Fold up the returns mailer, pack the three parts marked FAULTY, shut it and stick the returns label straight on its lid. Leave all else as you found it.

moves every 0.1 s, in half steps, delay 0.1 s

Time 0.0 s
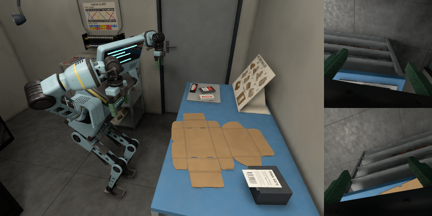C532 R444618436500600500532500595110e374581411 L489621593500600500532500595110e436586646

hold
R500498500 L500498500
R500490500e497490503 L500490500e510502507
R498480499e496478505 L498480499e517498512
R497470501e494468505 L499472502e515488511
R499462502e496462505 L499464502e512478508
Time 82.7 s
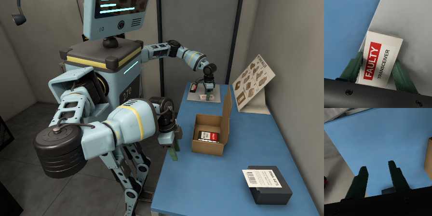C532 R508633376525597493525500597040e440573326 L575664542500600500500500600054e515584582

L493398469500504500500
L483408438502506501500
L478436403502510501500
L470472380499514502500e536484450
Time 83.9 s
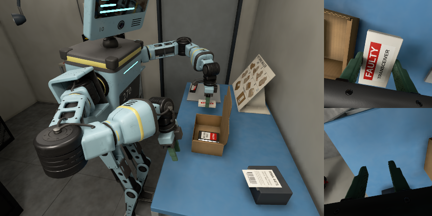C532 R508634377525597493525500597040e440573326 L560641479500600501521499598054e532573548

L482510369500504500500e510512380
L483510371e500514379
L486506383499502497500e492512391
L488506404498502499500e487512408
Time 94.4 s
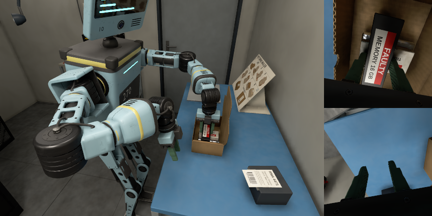C532 R508633376525596493525500597040e440573326 L552657437500600500597500475043e532585509

R506496500502494501500 L498492499
R527486502502474501500 L496464501e503474505
R547476502501456498500 L496436507e505456518
R557470505503444499500 L499422531491498501500e510456557
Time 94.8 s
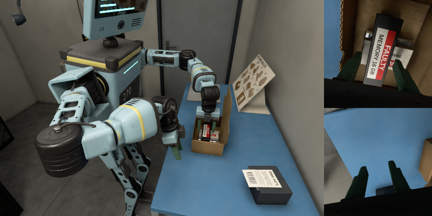C532 R513631377527596499507499600040e442572326 L551650437501600500597499475059e533580511

R561470506503440499500 L503422559484498505500e512464598
R563468507503438497500 L508426584477500507500e505472625
R561470506503438499500 L508440595474500509500e497486639
R561468506501438498500 L513442594472500508500e485494638
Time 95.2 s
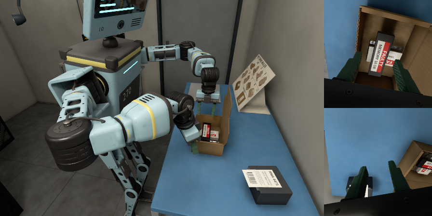C532 R527624378525596513462498592040e449570329 L552634454497599484597499476059e534574537

R562470509501438496500 L518444591472500508500e476502626
R566470516503438497500 L539444583470500510500e469508606
R570476524503438499500 L561454573467500511500e474516578
R579482537503438497500 L588466552468500509500
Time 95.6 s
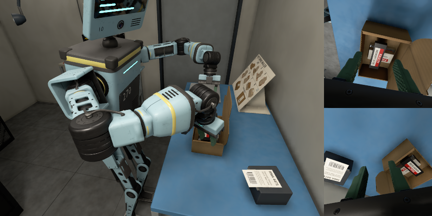C532 R539618380520595523428498570040e458569333 L559623470491593465597500476059e529574556

R584488547503440497500 L603476532470500508500
R583490549503444497500 L598484516475500507500
R572492545503452497500 L579490508480500504500
R541496529501472498500 L543496503489500503500
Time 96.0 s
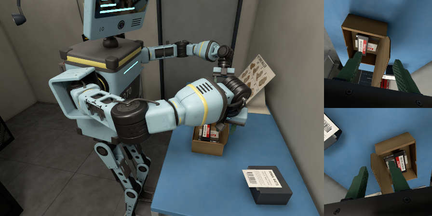C532 R558615390509595531405498532040e477570347 L579618477486583446597501476059e529579558

L513498500
hold
hold
hold
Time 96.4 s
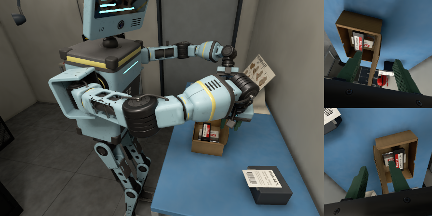C532 R561614392507595532403499525040e483570353 L583617477485581443597500476059e530581555

hold
R503500499 L502500501
R503498499 L502500501
hold
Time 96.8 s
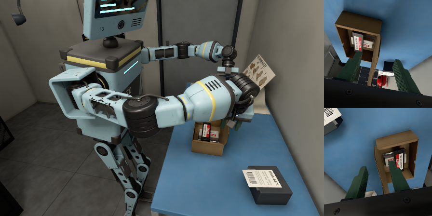C532 R561615392507595532403499525040e483570353 L583618477485581443597500476059e530581555

hold
hold
R506524506500498500490 L498520487500500500470
R510546514e510514509 L498538474
R511558518500500500500e510520509 L497548468e506516481
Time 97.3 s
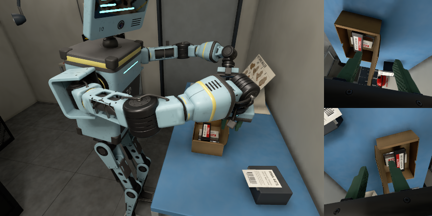C532 R562616393507595532403499524039e484571354 L583619476486581443597500476053e530581554

R512548516 L499542470e503512482
R505528510 L498524480
R501510503
hold
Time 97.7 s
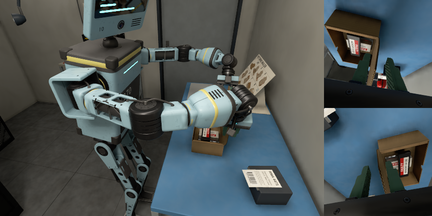C532 R564626396507595532403499524030e486575356 L583628470485581443597500475029e531585551

R500500500
hold
hold
R498498499
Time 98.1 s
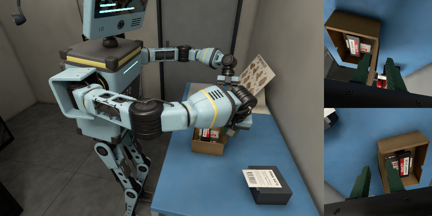C532 R564626396507595532403499524030e486575356 L583628470485581443597500476029e531585551

hold
hold
hold
R500500500500500500470 L500500500500500500470
hold
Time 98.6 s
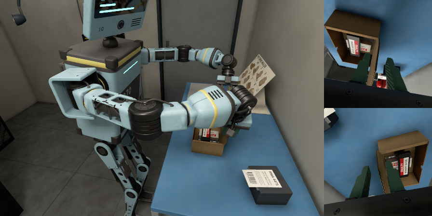C532 R564626396507595532403499524029e486575356 L583628470485581443597500476029e531585551

hold
hold
L500500500
hold
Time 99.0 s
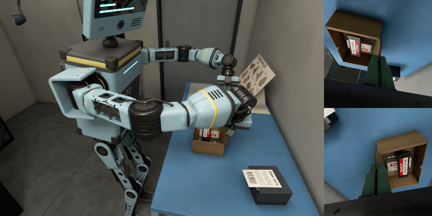C532 R563626396507595532403499524002e486575356 L582628470485581443597501476002e531585551

R500500500500502500500 L500500500500498500500
R495500503500516500500 L494500500500484500500
R489500503498532499500 L487500502501468498500
R483500507499548497500 L477500501499452496500
R480500511499558497500 L473500500499442496500
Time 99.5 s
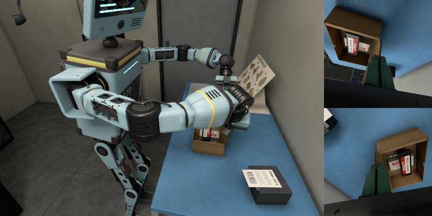C532 R562626396511595531407500536002e484575353 L581628471493581442599500488002e530584556

R479500512499560497500e474478475 L471502497499444496500e478474550
R483500514499556497500e482474484 L475502494499446497500e486470531
R485500514499554497500e488478492 L475502492499448497500
R487500515499552496500e494480498 L474502490499450497500e496496507
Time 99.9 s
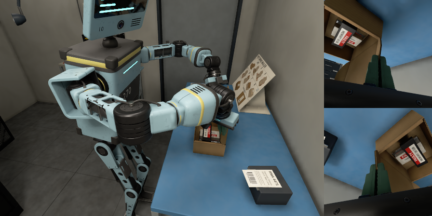C532 R558626399526594523430502571002e478571347 L575628470520580443595498530002e525580567

R487500515499552496500 L474504488497450495500e501524498
R488502519500554494500 L477506487497448495500e507550485
R489502524500562492500 L476504482494440494500e512570468
R490502526503568490500 L477504478492432493500e519566445
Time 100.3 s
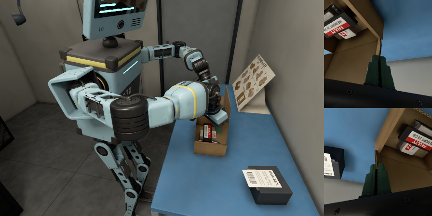C532 R554627403537592511463504593002e477567347 L570628468543578454577496564002e525584567

R491504529504568489500 L480506477490430493500
R492504527504566487500 L482506476490434491500
R490510524506558481500 L481510480488444486500
R488514519502544473500 L481516486486456479500
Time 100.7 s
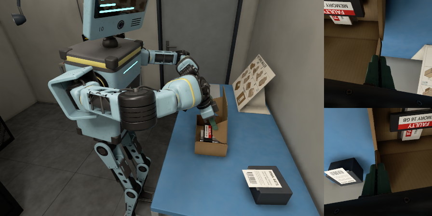C532 R552628409545589493513502599002e482564353 L565629463566572477535498594002e529595553

R479522514495528463500 L476526495485472466500
R474530511489514453500 L472532502484486455500e490546486
R472538508487506446500 L473540506484496449500e485550495
R473540506486502443500 L477542507485498447500e483554495
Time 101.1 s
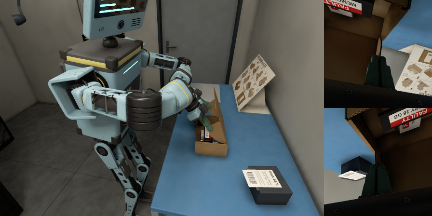C532 R547634413568570480534494594002e486571356 L559635462588546486514505599002e528607545

R479540506484502449500 L482542505488500450500
R486532504488502459500 L486534504489500461500
R495516503493502477500 L493518502494500479500
L496504499497500495500
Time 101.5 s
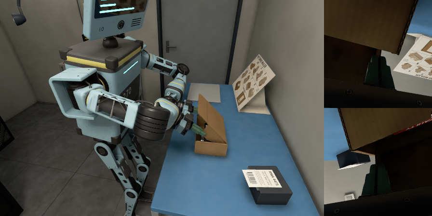C532 R543641414586544475532490594002e489581360 L556643463597515483516508598002e525615543

R503498499
hold
hold
R503498499498502499518
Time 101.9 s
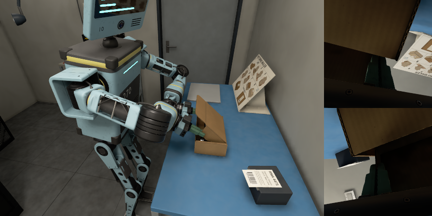C532 R542642414588541475531490594002e489583360 L556643463598512484515508598002e525616542

R496494501
R466480508497502501500e504490508
R441464509494500505500e501478503
R459444469481496519500e477438468 L501500503
